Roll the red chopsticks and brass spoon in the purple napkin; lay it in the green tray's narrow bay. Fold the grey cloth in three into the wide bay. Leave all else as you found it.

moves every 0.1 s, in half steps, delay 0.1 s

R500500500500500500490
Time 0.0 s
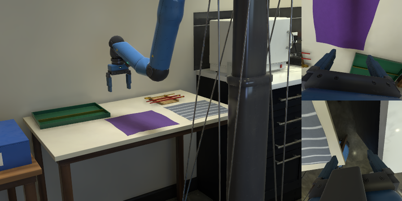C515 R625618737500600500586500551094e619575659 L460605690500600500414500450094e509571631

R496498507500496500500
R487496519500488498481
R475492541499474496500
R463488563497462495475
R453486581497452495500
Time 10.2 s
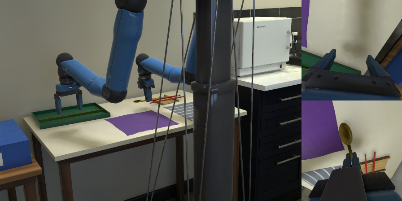C515 R495630721510598518451489587008e551585659 L407618642500600500425500434094e465583594

R475504395503500503500
R473506394503500503500
R474506399503500503500
R475508403503502503500
R481518421
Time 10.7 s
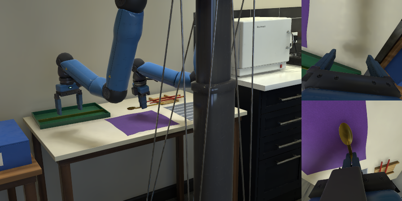C515 R489631695507597522452484586008e557587651 L407618642500600500425500434094e465583594

R486526443501500502500
R492532467
R495534486
R499528498
R500518500
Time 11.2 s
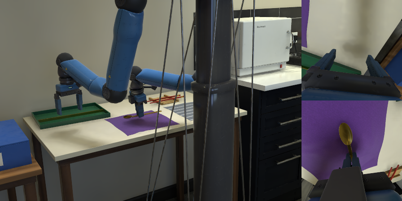C515 R485639682507597524453482586008e559587649 L407618642500600500425500434094e465583594

R500508500
R500502500
hold
hold
R500498500500500500510
R500496500500500500509
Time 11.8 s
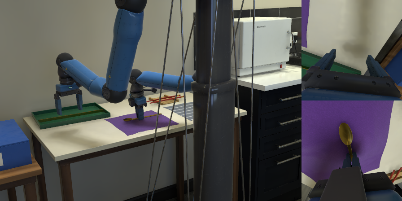C515 R485641682506597524453482586008e559587649 L407618642500600500425500434094e465583594

hold
R500494500
R500490500499500498500
R500486500499500498512
R501474502
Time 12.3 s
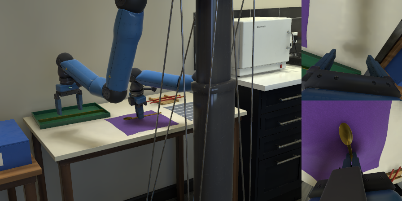C515 R485639682507597523452483586008e559587649 L407618642500600500425500434094e465583594

R505462512500500500519
R515462531498500500500
R525470550497498497516
R532482570497498497500
R538492586497500497506
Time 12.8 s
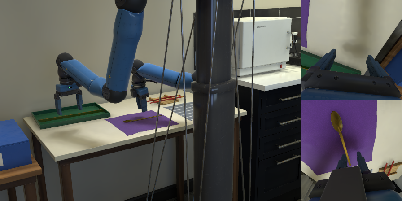C515 R490631692508597521451486586033e559587651 L407618642500600500425500434094e465583594

R542498593497500497500
R542500593497498497506
R542500593497498497500
R544498596497500497506
R544498596497500497500
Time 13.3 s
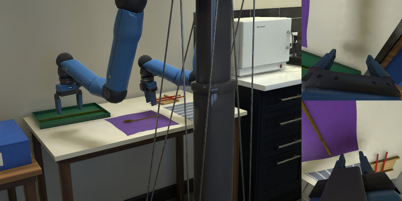C515 R501631716510598517450490586050e557586655 L407618642500600500425500434094e465583594

R542498595495498495506
R542498595495498495500
R542498593497500497507
R542500593497500497500
R542498593497498497500
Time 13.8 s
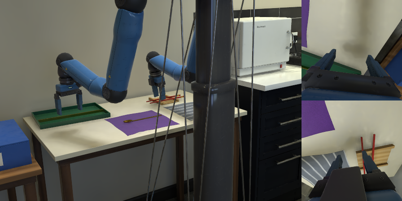C515 R513630742513598512450496586064e551583669 L407618642500600500425500434094e465583594

R540498587497498497500
R535498575
R523498555499500498500
R514498535
R508498517
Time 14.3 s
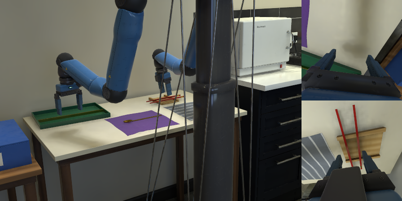C515 R521630762515599508449501586064e549577685 L407618642500600500425500434094e465583594

hold
hold
hold
R500506500500500500497
R500512500
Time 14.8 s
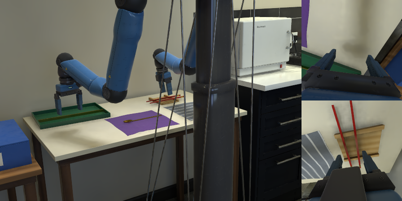C515 R522631763515598509449500586064e548576686 L407618642500600500425500434094e465583594

R498520501
R498526501
R500530502
R500530502
R500522500
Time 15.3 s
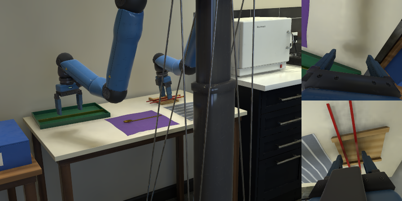C515 R522638764515598508449500586061e548576687 L407618642500600500425500434094e465583594

R500514500
hold
hold
R500498500500498500460
R500500500500498500460
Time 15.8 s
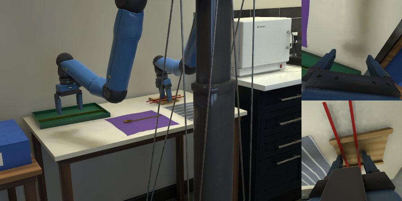C515 R522640764515598509449500586061e548576687 L407618642500600500425500434094e465583594

R500500500500500500460
hold
R500500500500500500460
R500500500500500500468
hold
